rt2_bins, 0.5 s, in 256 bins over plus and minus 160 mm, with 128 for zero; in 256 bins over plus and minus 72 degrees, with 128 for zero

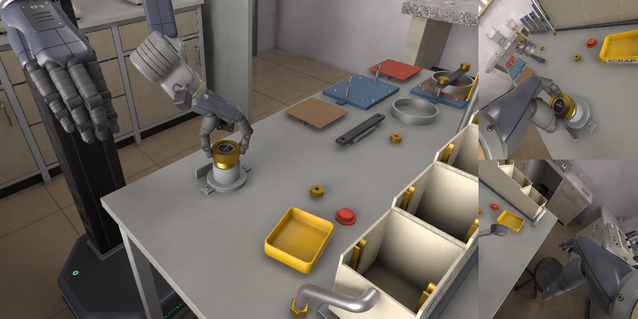R 468 -156 284, 0 0 -100, 100 0 0, 96, tips 15 -12 123, 21 106 124, 4 106 125, -13 107 122, -28 104 102. L 448 106 84, 0 0 -100, -48 -88 0, 52, tips 16 -13 124, 24 -80 125, 6 -80 125, -10 -41 57, -22 -41 51. Base. Camera 911 -304 506, -58 56 -59, 70 71 -1

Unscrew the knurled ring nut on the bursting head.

0 128 128 128 128 128 128 0 128 128 128 128 128 128 128 128 128 128 128 128 128 128 128 128 127 128 128 128 147 98 128 150 131 129 115 129 128 115 131 129 128 128 128 129 129 128 128 128
